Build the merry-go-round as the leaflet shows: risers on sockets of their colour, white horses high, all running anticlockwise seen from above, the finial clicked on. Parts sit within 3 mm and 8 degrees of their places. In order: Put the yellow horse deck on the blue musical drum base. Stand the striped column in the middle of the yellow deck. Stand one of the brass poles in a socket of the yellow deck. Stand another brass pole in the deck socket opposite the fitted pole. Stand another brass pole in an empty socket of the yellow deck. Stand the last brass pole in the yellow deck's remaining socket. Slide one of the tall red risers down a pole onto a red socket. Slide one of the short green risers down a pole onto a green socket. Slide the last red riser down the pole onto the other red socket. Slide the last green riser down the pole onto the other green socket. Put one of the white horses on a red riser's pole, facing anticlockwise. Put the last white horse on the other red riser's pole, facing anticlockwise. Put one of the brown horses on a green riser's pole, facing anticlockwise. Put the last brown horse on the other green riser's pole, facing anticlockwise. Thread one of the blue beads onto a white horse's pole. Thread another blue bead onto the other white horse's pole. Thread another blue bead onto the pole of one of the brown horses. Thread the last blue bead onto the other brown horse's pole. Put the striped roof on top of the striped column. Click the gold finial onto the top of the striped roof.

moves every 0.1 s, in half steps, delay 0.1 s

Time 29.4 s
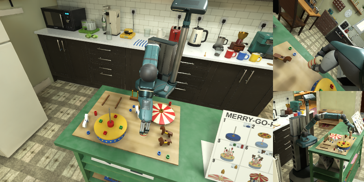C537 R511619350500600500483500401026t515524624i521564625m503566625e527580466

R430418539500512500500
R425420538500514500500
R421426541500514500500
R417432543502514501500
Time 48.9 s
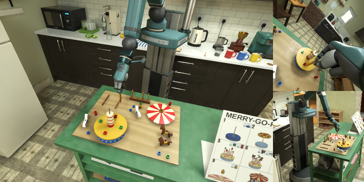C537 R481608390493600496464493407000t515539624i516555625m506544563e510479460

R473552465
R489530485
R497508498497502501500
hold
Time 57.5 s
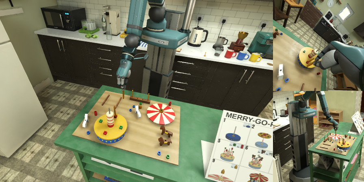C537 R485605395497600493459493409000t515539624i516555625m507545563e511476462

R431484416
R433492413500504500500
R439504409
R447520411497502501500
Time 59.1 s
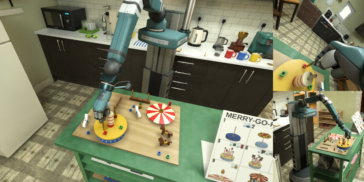C537 R467623357497600492459492409000t515539624i516555626m507545563e502509444

R504506498
R501508498
hold
R500504500
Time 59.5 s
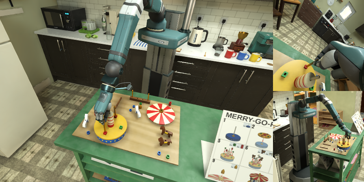C537 R467624356497600492459492409000t515539624i516555626m507545563e502510443

hold
R498504499
R498504499
R500508500
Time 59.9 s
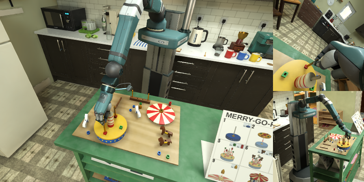C537 R467625356497600492459492409000t515539624i516555626m507545563e502510443

R503510499
R506514499
R504510501500498500500
hold
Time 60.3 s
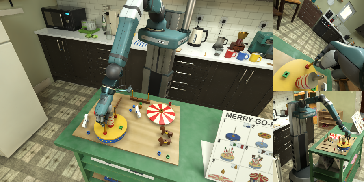C537 R468627356497600492459492409000t515539624i516555626m507545563e502512442

hold
hold
Rt501504499i501495498
R500498500t500501500i500499500
R500496500t500498500i500502500
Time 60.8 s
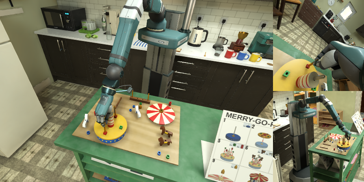C537 R468628356496600492460492409000t515538624i516555625m507545563e502512442

R500490500500500500500t500496500i499504500
R502474501t500493500i499508500m500500502
R504454505t500493500i499507500m500500504
R511434522t500496500m500499504
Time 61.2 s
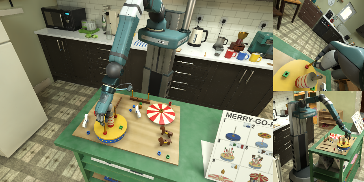C537 R468624356496600492460492409005t515533624i515561626m507545564e502511443

R522428546502498501500i500501500m499499507
R532440570501496503500m499500504
R539460588m500501504
R543478597503496502500m500500502
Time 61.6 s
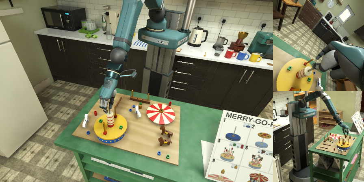C537 R473611367495600492461491408008t515530624i515564626m506544570e505495449

R544488598503496502500m500500502
R543496600503496502500m500500502
R542502602503496502500m500500502
R540510600
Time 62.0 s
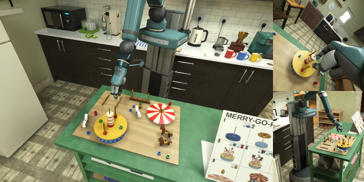C537 R482609387493600493464491407008t515530624i515563626m506544573e509483456

R539516599503498502500
R539522599503498502500
R537524598
R536526600502498501500
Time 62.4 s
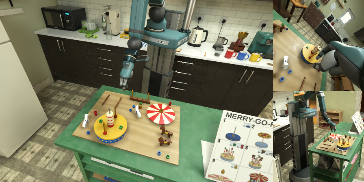C537 R490612407492599494466491407008t515530624i515563626m506544574e510477461

R535530597501498503500
R533540593502498504500
R529552585502498504500
R520566567502498504500
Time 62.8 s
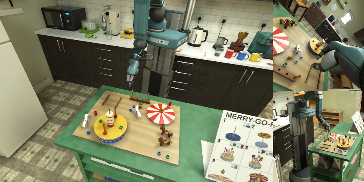C537 R497619427490599494467491406008t515530624i515563626m506544574e509480459

R510572546502498504500
R503550524
R502520508
hold
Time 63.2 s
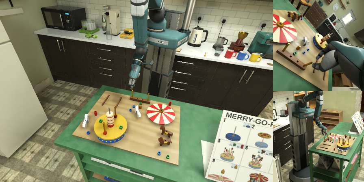C537 R499631435488599495468491406008t515530624i515563626m506544574e503493451

hold
R499520497
R501538496
R501542498
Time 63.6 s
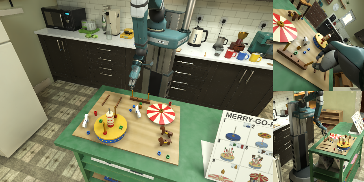C537 R499633435488599495468491406008t515530624i515563626m506544574e503495450

R501532498500498500500
R502518501
hold
R499500502500500500500
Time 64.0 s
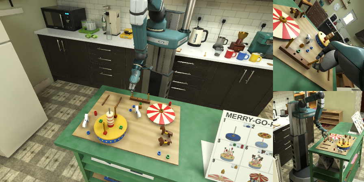C537 R499639435487599495469491405008t515530624i515563626m506544574e502503446

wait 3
Rt500505500i500494500
hold
Rt500505500i501494500
Rt500504500i501493500
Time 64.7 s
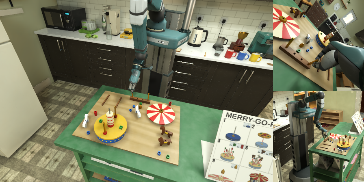C537 R499639435487599495469491405002t515534624i516559626m506544574e502503446

Rt500504500i501494500
Rt500504500i501494499
R500486500t500502499
R500462500t500506498i501492497m500500499
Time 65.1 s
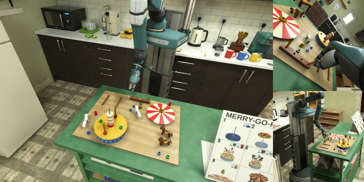C537 R499638435487599495469492405000t515536625i516554626m506544574e502503446

R492440487t501510496i502489496m500500497
R480428465t501512496i502488496
R465432442500502500500m500500497
R453446424501504498500m500500497
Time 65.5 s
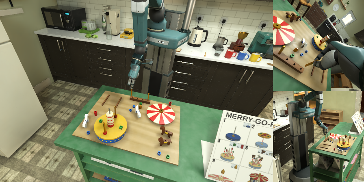C537 R497626430487599495469491405000t515537624i517553626m506544571e504491452

R446460417t502511497m500500497
R443466413500504500500
R443468413m500500497
R442470412
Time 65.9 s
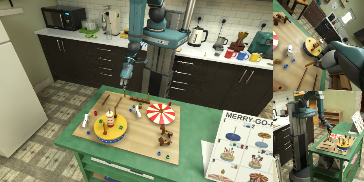C537 R486618413488599496466492406000t514537624i517553626m506544568e506482459

R442474412500502500500
R442478412t503511496m500500497
R445482411500502500500
R444488408
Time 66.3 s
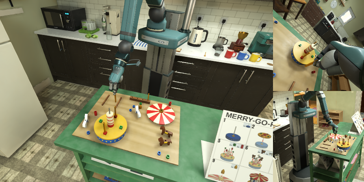C537 R474613395488599497465493407000t515537624i517553626m506544565e505482458

R446498409m500501498
R445510411497502501500
R453530424
R465556445
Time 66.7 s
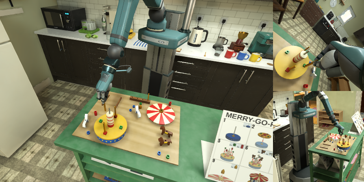C537 R463614376488599497464493407000t515537624i517553626m506545562e501491454

R480558469
R492534487
R498508499
hold
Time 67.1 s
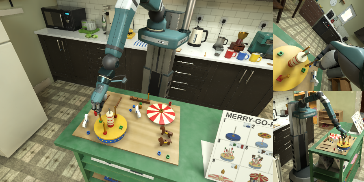C537 R459622370488599496464492407000t515537624i517553626m506545562e498502448

hold
R498504513496502502500
R497506525492502504500
R499504526493502503500
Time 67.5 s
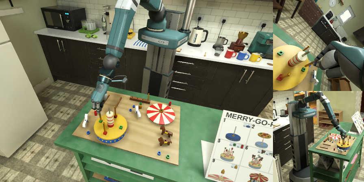C537 R459623372487599495463490408000t515537624i517553626m506545562e498502449

R500502514496502502500
R499506504
R497508501
hold
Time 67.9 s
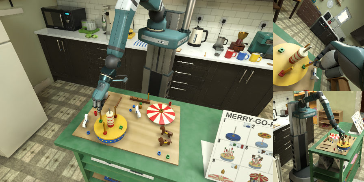C537 R459624375485599492462487408000t515537624i517553626m506545562e497501449

R497502501
R500504500t503511497i501489496
R500506500
R500506500
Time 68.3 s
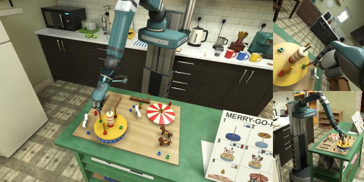C537 R458625375485599492462487408000t515537624i516553626m506545562e497502449

R500506500
R499510497
R499514494
hold
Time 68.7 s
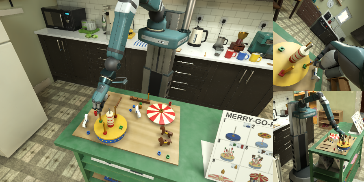C537 R458626374485599492462487408000t516537625i516553626m506545562e497504448

R500504500
hold
hold
Rt502508497i501492497
